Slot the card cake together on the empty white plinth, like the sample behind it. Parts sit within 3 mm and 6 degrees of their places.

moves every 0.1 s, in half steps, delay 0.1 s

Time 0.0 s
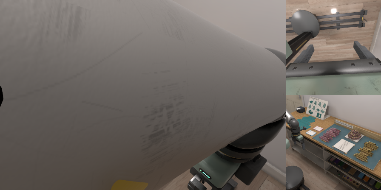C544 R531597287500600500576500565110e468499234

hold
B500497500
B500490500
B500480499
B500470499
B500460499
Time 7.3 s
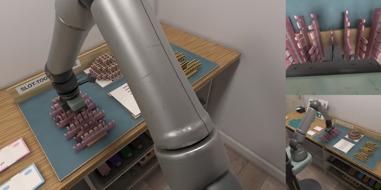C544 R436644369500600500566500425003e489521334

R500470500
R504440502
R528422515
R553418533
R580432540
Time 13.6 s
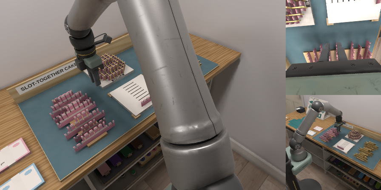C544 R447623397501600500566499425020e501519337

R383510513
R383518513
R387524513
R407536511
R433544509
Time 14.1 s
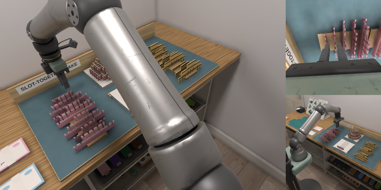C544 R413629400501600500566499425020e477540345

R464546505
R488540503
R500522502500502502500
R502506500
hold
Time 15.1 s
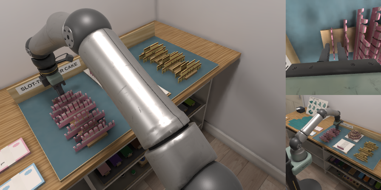C544 R408643401500600500565500424020e472549348

R500508500
hold
hold
R500496500
R500470500
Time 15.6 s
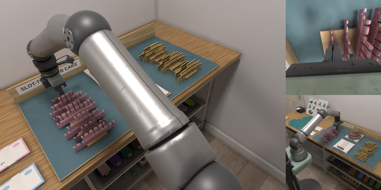C544 R408644401500600500566500425003e472550348

R504438500
R522420502
R549422505
R584446512
R610476515
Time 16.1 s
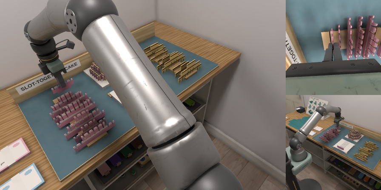C544 R416627402500600500566500425003e478540345

R623496520e576450501
R625504520e575460503
R623512522e569470503
R619518525e561480504
R617526529e557490508
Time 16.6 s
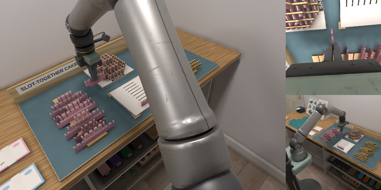C544 R450627408500600500566500425003e497527345

R614530533e554498515
R598534535e544508520
R578536533e534516521
R547536524
R521530514
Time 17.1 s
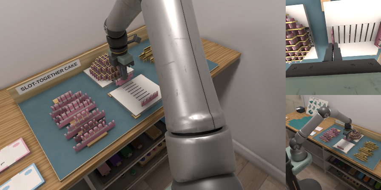C544 R476636417500600499566500425003e511528350

R507518507
hold
hold
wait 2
R500502498
R500506500
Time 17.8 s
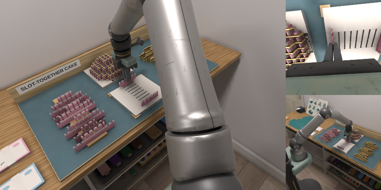C544 R478640418500600500566500425003e512530352

R500510500
R500510500
R500510500
R500512500
R500510500
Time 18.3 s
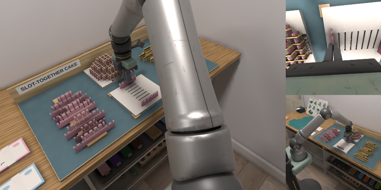C544 R478642418500600500566500425003e511531353

R500506500
hold
hold
R500500500500500500510
R500500500500500500507
hold
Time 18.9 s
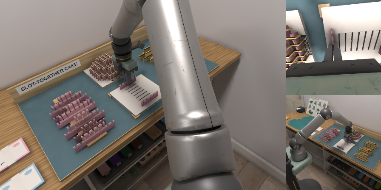C544 R478643418500600500566500425011e511532353

R500484500
R500460500
R495440488
R489430473
R478436444
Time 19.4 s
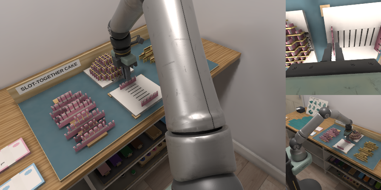C544 R477636417500600500566500425009e512528350

R465452413500500500511e498444438
R458464396
R455474392
R451482390
R449490392
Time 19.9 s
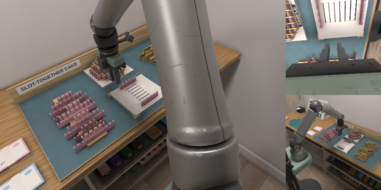C544 R468623394500600500566500425020e510513332

R447500395
R445512395
R447524407e480492476
R452532424e477502494
R461536448
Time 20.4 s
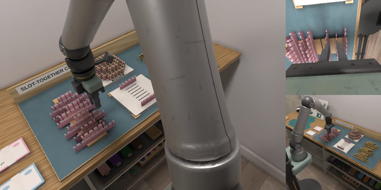C544 R452625363500600500566500425020e503507319

R470534465
R484522483
R495508494
hold
hold
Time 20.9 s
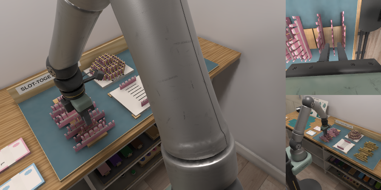C544 R447631356500600500566500425020e500508320

R500504502
R500522500
R500538500
R500532500
R498518500500500500480
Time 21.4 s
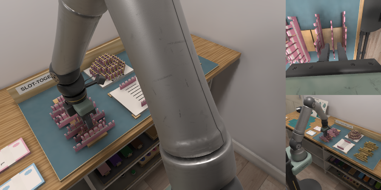C544 R447637356500600500566500425020e498510322

R500508500
R500502502
hold
R500496500
R500470500
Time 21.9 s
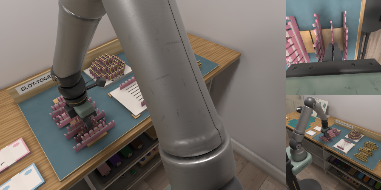C544 R447638356500600500566500425002e497511323

R504442502
R519434514
R539442528
R563466546
R580488560
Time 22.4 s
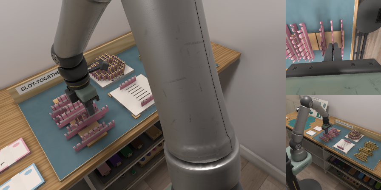C544 R453624361500600500566500425002e504506317

R589504566e538502518
R589506566e537506525
R589510566e533508525
R589512566e531510529
R589514566
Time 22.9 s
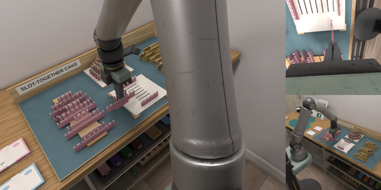C544 R478625379500600500566500425002e514506321

R584516562
R571520551
R558522543
R535526525
R513526511
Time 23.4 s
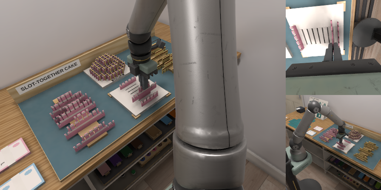C544 R497630394500600500566500425002e521511331

R502516502
R500506500
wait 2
R500500500
R500502498
R500506498
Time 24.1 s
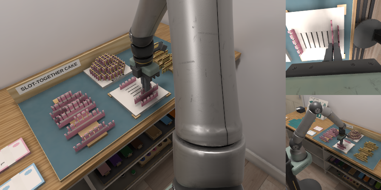C544 R498634394500600500566500425002e521512333

R500510500
R500510500
R500510500
R500512500
R500512500
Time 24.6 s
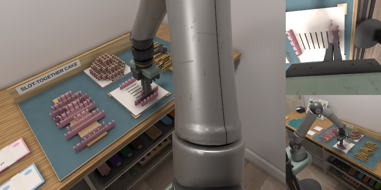C544 R498636394500600500566500425002e521513334

hold
R500502500
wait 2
R500500500500500500510
R500500500500500500507
hold
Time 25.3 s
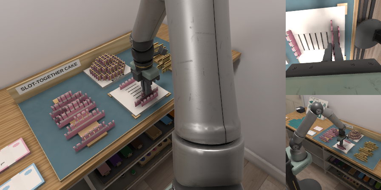C544 R498637394500600500566500425013e521514335

hold
R500488500
R500466500
R490446501
R468440501e497482472
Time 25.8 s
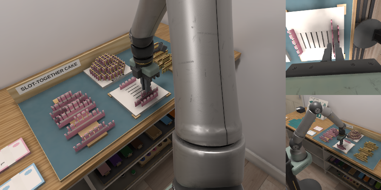C544 R498632394500600500566500425009e521512333

R438448500e484490483
R406470501e466502499
R380488502e453514515
R374496502e448520521
R378496502500500500511e444524524
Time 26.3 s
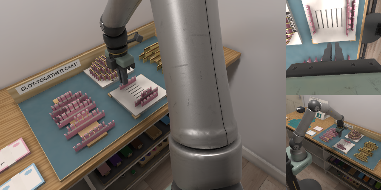C544 R474623395500600500566500425009e514511331

R378498502e442528524
R376502502e440534524
R376504502
R376504502
R378506502
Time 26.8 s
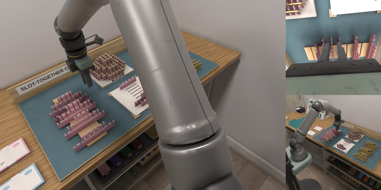C544 R440623395500600500566499425020e497520337

R386512501
R402520502
R430528501
R468536501
R494532501
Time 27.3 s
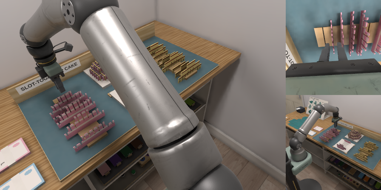C544 R414628395501600500566499425020e479534342

hold
hold
R502500500
hold
hold
R500522500
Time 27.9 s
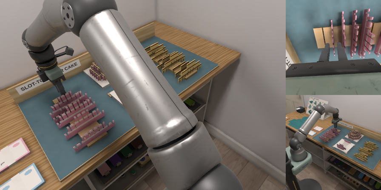C544 R414631395500600500566500425020e478536342

R500540500
R500536500e499516512
R500518500500502500480
hold
R500502500
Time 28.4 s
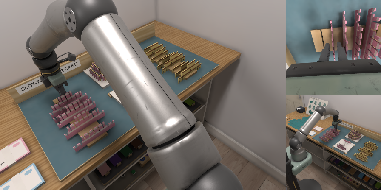C544 R414638395500600500565500424012e477539345

hold
R500496500
R500470500
R504440502
R527418513
